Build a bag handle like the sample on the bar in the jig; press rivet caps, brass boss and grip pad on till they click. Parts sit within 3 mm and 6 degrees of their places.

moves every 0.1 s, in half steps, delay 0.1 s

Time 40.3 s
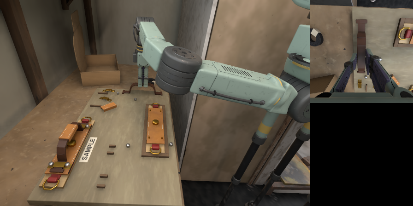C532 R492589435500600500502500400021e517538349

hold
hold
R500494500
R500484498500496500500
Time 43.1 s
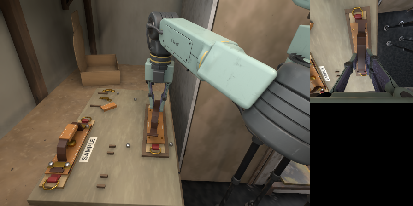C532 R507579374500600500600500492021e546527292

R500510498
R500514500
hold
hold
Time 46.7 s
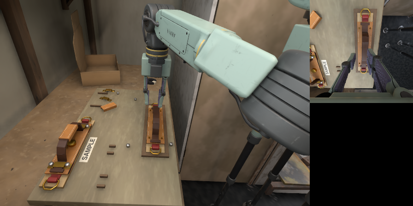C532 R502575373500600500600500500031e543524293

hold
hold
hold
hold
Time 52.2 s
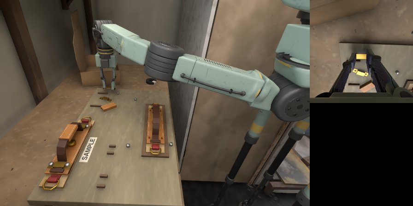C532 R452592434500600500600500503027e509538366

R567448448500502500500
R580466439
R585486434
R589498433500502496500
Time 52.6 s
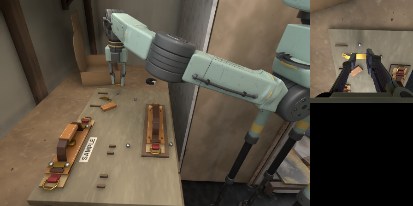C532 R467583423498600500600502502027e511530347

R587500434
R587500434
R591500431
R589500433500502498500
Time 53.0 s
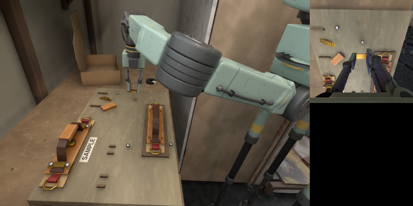C532 R486583408499600500600501501027e517526326

R587500436
R576502443
R559502455
R539510471
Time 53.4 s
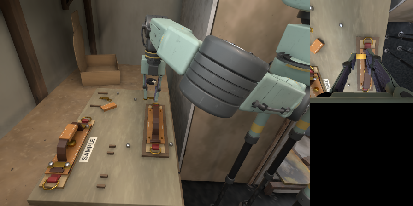C532 R503583395499600501600501500027e526524309

R519518486
R506522495
R502518500
R502510500
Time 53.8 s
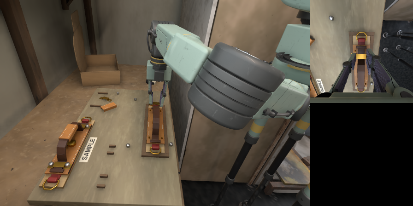C532 R507587392500600500600500500027e529525304

R500504500
hold
hold
hold
R498504502
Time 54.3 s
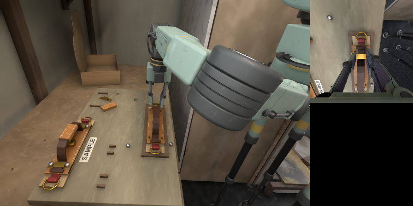C532 R507588392500600500600500500027e528526304

R498510502
R498520502
R500526502
R500522500
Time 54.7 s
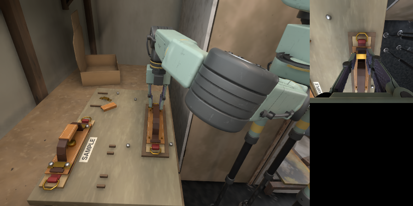C532 R507591393500600500600500500027e528527304

R500512500
R500506500
hold
hold
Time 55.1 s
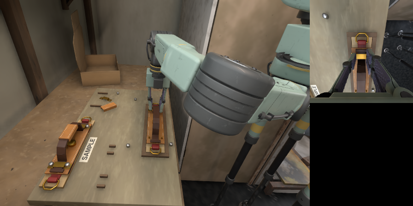C532 R507593393500600500600500500027e527528304

hold
R500500500500500500510
R500500500500500500508
hold
hold
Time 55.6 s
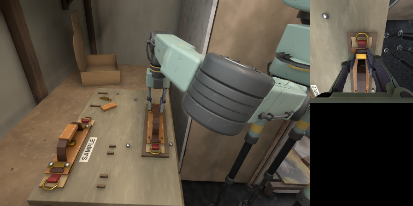C532 R507593393500600500600500500035e527528304

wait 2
R500494500
R500484500
R500466500
R494450501
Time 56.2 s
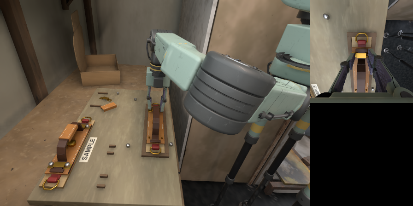C532 R507592393500600500600500500035e527528304

R481448508500504498500
R462458516500508498500
R437476527500512500500
R418492536500514500500
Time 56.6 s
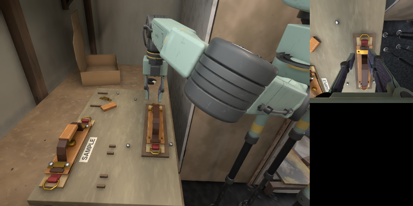C532 R503581394500600500600500497035e527524307

R406500539498516500500
R402500541498518502500
R398500544500518502500
R400502542500518502500
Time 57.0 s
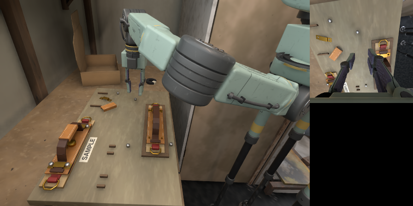C532 R483580403501600500599499485035e519526321

R400502542500518504500
R402504541500518504500
R416514536500516502500
R431528528500512502500
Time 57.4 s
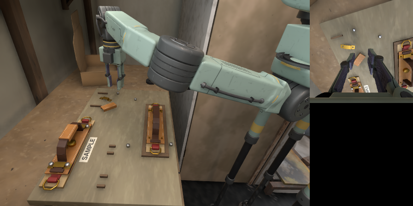C532 R462580412501600500596499472035e512530338

R456542517500508504500
R479550508
R492540503
R498524500
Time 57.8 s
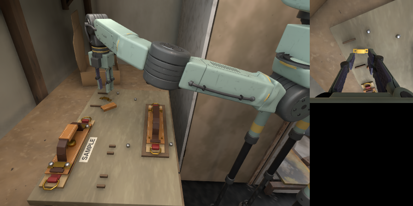C532 R451588416500600500594500466035e509536348

hold
hold
R500500500
hold
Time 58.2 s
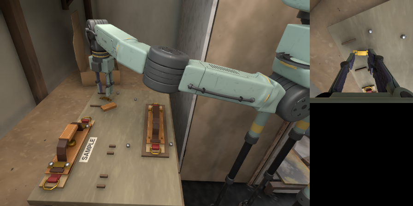C532 R451592416500600500594500466035e509537347

hold
R502504498
R502512498
R500522498
R500528500
R500524500
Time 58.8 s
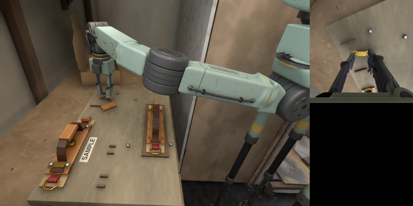C532 R451594416500600500594500466035e509538346

R500516500
hold
R500502500
R500500500500500500482
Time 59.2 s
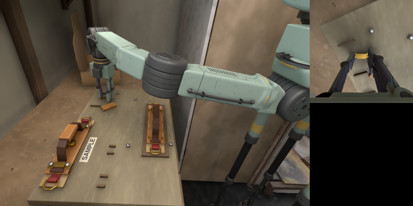C532 R451598416500600500594500466035e508540346

hold
hold
hold
hold
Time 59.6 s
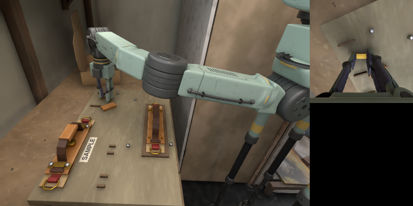C532 R451598416500600500594500466028e508540346

hold
hold
hold
hold
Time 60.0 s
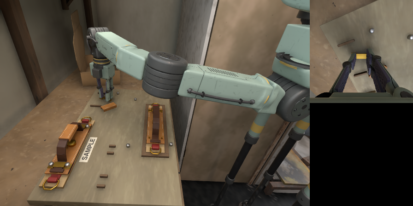C532 R451598416500600500594500466027e508540346

hold
R500496500
R502490500
R506476495
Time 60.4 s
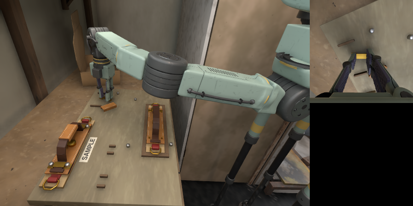C532 R451598416500600500594500466027e508540346

R513460486
R525446473500496498500
R535438458500494498500
R548440444500492498500
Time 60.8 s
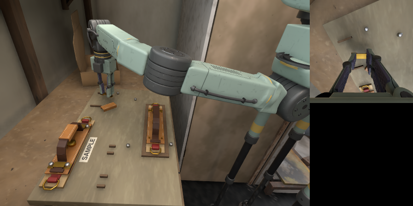C532 R454589413500600500594500467027e510535342

R557444435500490500500
R563458432500490498500
R562474430500488498500
R562488428500486498500
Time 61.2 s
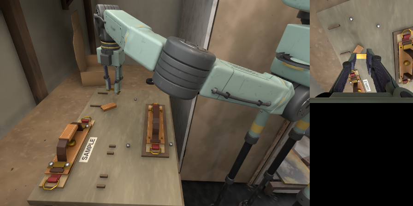C532 R466578400499600500596501473027e516528325

R562496430500488498500
R562500430500488498500
R562500428500488498500
R562500430500488496500
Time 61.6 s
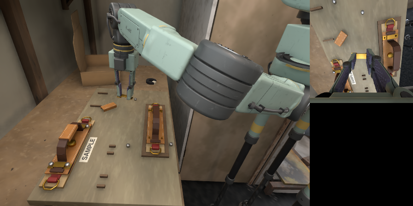C532 R480576384499600500598501482027e526525307

R560502431500486496500
R562502430500486498500
R562502430500488498500
R559502435500490498500
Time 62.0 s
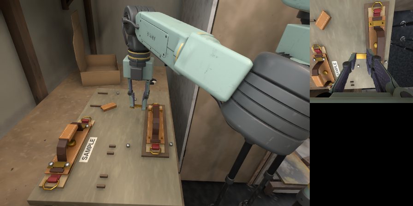C532 R493576369499600500600501492027e540525292

R554508442500492498500
R543522451500494498500
R528534467500496500500
R516544480
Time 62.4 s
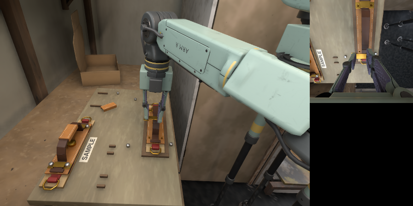C532 R505578356500600500600500498027e554527281

R507540491
R502530498
R500516500500498500500
hold
